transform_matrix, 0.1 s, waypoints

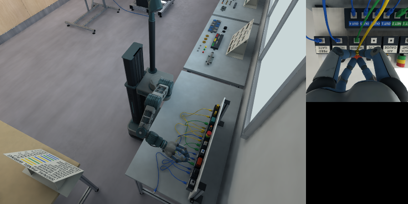R 517 -565 204, 96 -1 -29, 22 70 68, 11, tips 0 -18 157, 20 0 158, 0 12 154, -14 0 154. Base. Camera 497 -1027 1385, -25 54 -81, 91 41 -1
matrix: -0.194 0.215 0.957 0.517 0.712 0.702 -0.013 -0.565 -0.675 0.679 -0.289 0.204; gripper: 0.011; thumb: 0.000 -0.018 0.157; index: 0.020 0.000 0.158; middle: 0.000 0.012 0.154; ring: -0.014 0.000 0.154
base: 0.000 0.000 0.000

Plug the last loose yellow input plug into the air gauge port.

matrix: -0.186 0.224 0.957 0.536 0.714 0.700 -0.025 -0.566 -0.675 0.678 -0.290 0.186; gripper: 0.008; thumb: 0.000 -0.015 0.156; index: 0.014 0.000 0.155; middle: 0.000 0.013 0.154; ring: -0.016 0.000 0.155
